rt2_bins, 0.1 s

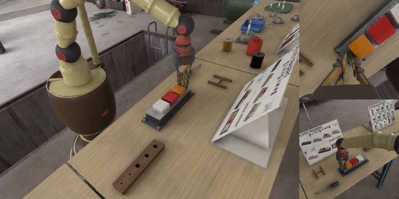R 621 210 65, 1 0 -100, -65 -76 -1, 13. Base. Camera 1005 -461 628, -51 56 -65, 78 62 -8

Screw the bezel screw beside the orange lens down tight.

0 127 128 128 128 129 165 241 128 128 128
